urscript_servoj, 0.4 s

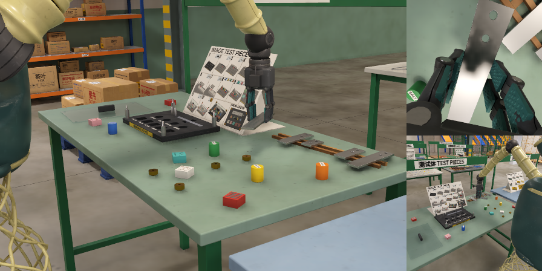R joints 132 9 0 94 -11 -38 -23, 803 -300 107, 0 -1 -100, 42 -91 1, 40. Torso joints 680. Base. Camera -268 -1333 466, 61 75 -27, 77 -64 -3
servoj([2.3031, 0.1540, 0.0068, 1.6393, -0.1862, -0.6615, -0.4023])
rq_move(165)
set_torso([0.680])
set_base([0.000, 0.000, 0.0000])

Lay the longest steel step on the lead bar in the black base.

servoj([2.3100, 0.0682, 0.1399, 1.6783, -0.2439, -0.6574, -0.5051])
rq_move(255)
set_base([0.000, 0.000, 0.0001])
